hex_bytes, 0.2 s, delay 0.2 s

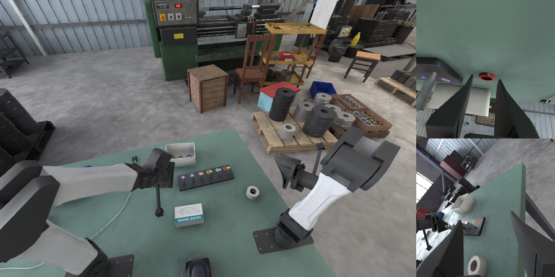R 291 520 437, -73 20 65, 65 53 55, 75. L -179 634 388, 5 77 63, -100 0 8, 38. Camera 1510, 0 69 73, 100 0 0

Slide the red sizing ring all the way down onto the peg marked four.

8008008008008008000007F77FC8038047F57FC7EF
